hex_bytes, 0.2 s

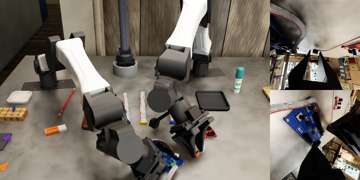R 74 534 529, 79 61 7, 56 -76 34, 0. L 163 533 571, 53 71 -47, 76 -15 63, 26. Camera 550, 0 52 86, 100 0 0

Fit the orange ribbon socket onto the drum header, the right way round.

800800800800800800FFF7F37F67FB8057FC7FAA77
